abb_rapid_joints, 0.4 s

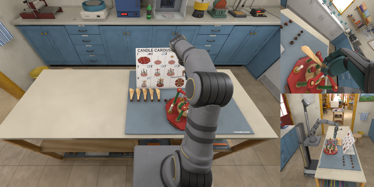R joints 5 27 5 78 -36 92 116, 485 -113 257, -2 0 -100, -38 -93 1, 7, tips 13 29 104, 20 49 105, 5 49 105. Torso joints 575. Base. Head 0 52. Camera 15 159 721, 62 0 -78, 0 -100 0
MoveAbsJ [4.8,27.3,4.8,77.9,-36.0,91.8,116.0], vmax, fine, tool0;
g_MoveTo 7.1;
Set_thumb [12.9,28.9,104.2];
Set_index [20.0,48.7,105.0];
Set_middle [5.4,48.5,105.3];
Set_torso [574.9];
Set_base [0.0,0.0,0.0];
Set_head [0.1,51.6];

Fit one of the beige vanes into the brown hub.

MoveAbsJ [9.5,21.3,1.3,83.2,-33.8,92.0,116.4], vmax, fine, tool0;
g_MoveTo 0.0;
Set_thumb [13.9,42.4,99.4];
Set_index [18.8,42.1,102.5];
Set_middle [4.5,41.1,101.6];
Set_base [0.0,0.1,0.0];
Set_head [0.0,51.6];
